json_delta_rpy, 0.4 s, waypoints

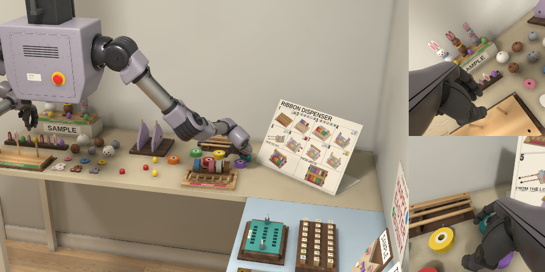R 493 -545 849, 34 52 -79, 80 -59 -4, 42, tips 15 8 124, 24 85 126, 5 43 74, -11 40 66, -27 38 59. L 312 323 975, 0 0 -100, -100 0 0, 20, tips 15 -30 125, 22 -65 126, 5 -64 125, -11 -40 67, -27 -37 59. Base. Camera -1583 -865 1849, 90 19 -40, 21 -98 0

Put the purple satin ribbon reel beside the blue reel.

{"right": {"position": {"x": -32.7, "y": -47.0, "z": -2.3}, "rotation": {"roll": 0.4, "pitch": -1.0, "yaw": -6.4}, "thumb": {"thumb_x": 0.3, "thumb_y": -0.3, "thumb_z": 0.0}, "index": {"index_x": -0.1, "index_y": -0.2, "index_z": 0.0}, "middle": {"middle_x": 0.0, "middle_y": 0.0, "middle_z": 0.1}, "ring": {"ring_x": -0.1, "ring_y": 0.0, "ring_z": 0.1}, "little": {"little_x": -0.5, "little_y": -0.1, "little_z": -0.5}}, "left": {"position": {"x": 0.1, "y": 0.4, "z": 0.1}, "rotation": {"roll": 0.1, "pitch": 0.0, "yaw": 0.0}, "thumb": {"thumb_x": 0.1, "thumb_y": 0.1, "thumb_z": 0.0}, "index": {"index_x": 0.0, "index_y": 0.5, "index_z": 0.2}, "middle": {"middle_x": 0.0, "middle_y": 0.5, "middle_z": 0.2}, "ring": {"ring_x": 0.0, "ring_y": -0.7, "ring_z": -0.5}, "little": {"little_x": 0.3, "little_y": -0.1, "little_z": -0.1}}, "base": {"forward": 0.0, "left": -0.1, "turn_left": 0.0}}
